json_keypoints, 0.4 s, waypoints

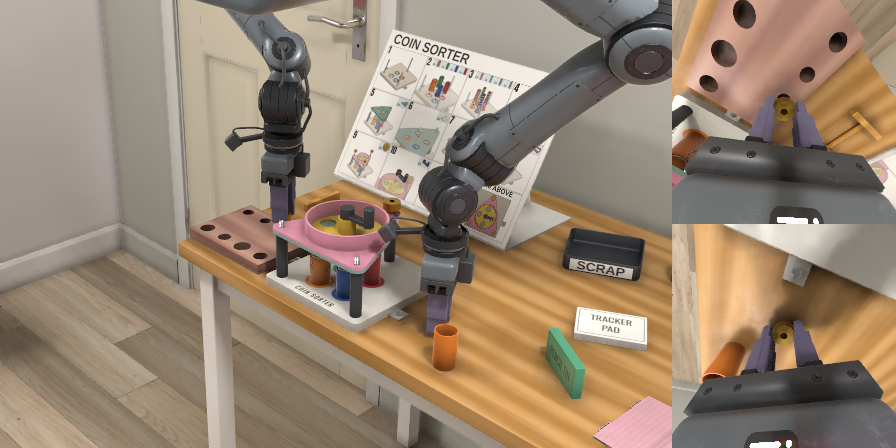R 209 -187 7, 1 0 -100, 87 49 1, 28. L 248 205 39, 0 0 -100, 87 49 0, 28. Base. Camera -777 -927 770, 64 63 -44, 70 -71 2
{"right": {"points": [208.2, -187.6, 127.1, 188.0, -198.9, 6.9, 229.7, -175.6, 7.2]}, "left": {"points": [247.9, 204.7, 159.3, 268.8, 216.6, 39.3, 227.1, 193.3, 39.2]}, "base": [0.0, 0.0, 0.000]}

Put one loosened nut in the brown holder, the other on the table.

{"right": {"points": [208.2, -187.6, 127.5, 200.2, -192.1, 7.4, 217.6, -182.3, 7.6]}, "left": {"points": [247.9, 203.5, 146.5, 256.7, 208.6, 26.5, 239.2, 198.8, 26.5]}, "base": [0.0, 0.1, 0.000]}
